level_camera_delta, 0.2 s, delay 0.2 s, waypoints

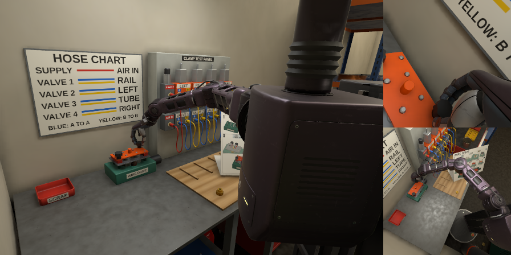R -226 374 922, 0 100 0, -88 0 48, 25, tips 13 20 104, 20 57 105, 5 58 105, -8 34 48, -18 34 43. Base. Camera 497, 1 30 95, 100 -4 0

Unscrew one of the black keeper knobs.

R500500501499565500511t501493500i500508500m500507500r500499502l500500501 B500500500
